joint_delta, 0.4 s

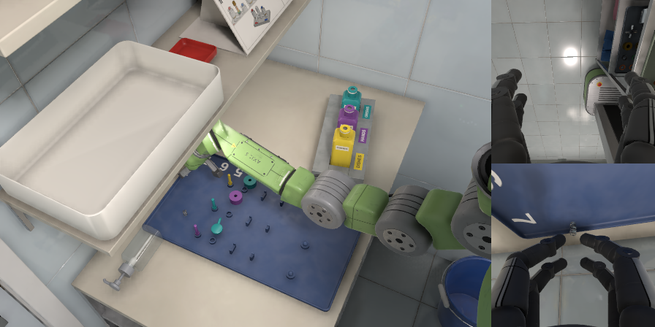R joints 4 44 16 42 155 79 71, 810 -262 899, 57 -8 -82, 14 99 0, 17, tips 18 -17 147, 18 17 147, -18 17 147, -18 -17 146. L joints 23 -17 86 42 56 -143 123, 468 360 883, 0 0 -100, 0 -100 0, 126, tips 18 74 147, 18 -74 147, -18 -74 147, -18 74 147. Torso joints 666. Base. Camera 189 321 1873, 37 -52 -77, -86 -51 -7

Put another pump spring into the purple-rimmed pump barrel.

R501555445445523432526501t500500500i500500500m500499500r500500500 B500500500
